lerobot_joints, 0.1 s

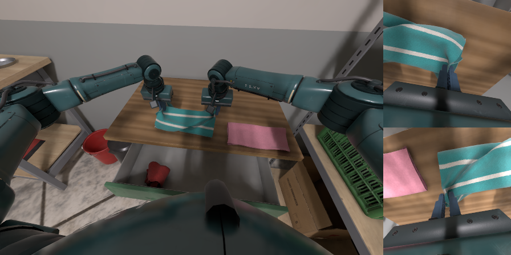R joints 87 9 -96 67 -105 76 -119, 588 -17 885, 27 -2 -96, 0 100 -2, 11. L joints 77 38 -80 84 69 -81 45, 580 211 886, 25 0 -97, 0 100 0, 3. Torso joints 366. Base. Camera 108 12 1293, 67 10 -73, 15 -99 0
{"right_j1.pos": 86.7, "right_j2.pos": 8.7, "right_j3.pos": -95.6, "right_j4.pos": 66.9, "right_j5.pos": -104.6, "right_j6.pos": 76.1, "right_j7.pos": -119.4, "right_grip.pos": 10, "left_j1.pos": 76.7, "left_j2.pos": 38.4, "left_j3.pos": -79.6, "left_j4.pos": 83.8, "left_j5.pos": 69.1, "left_j6.pos": -80.6, "left_j7.pos": 45.4, "left_grip.pos": 3, "t1.pos": 366.1, "forward.pos": 0.0, "left.pos": 0.0, "turn_left.pos": 0.0}

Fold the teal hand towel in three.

{"right_j1.pos": 86.6, "right_j2.pos": 8.8, "right_j3.pos": -95.7, "right_j4.pos": 67.0, "right_j5.pos": -104.7, "right_j6.pos": 76.0, "right_j7.pos": -119.2, "right_grip.pos": 0, "left_j1.pos": 76.6, "left_j2.pos": 38.4, "left_j3.pos": -79.6, "left_j4.pos": 83.9, "left_j5.pos": 69.0, "left_j6.pos": -80.5, "left_j7.pos": 45.5, "left_grip.pos": 0, "t1.pos": 366.1, "forward.pos": 0.0, "left.pos": 0.0, "turn_left.pos": 0.0}
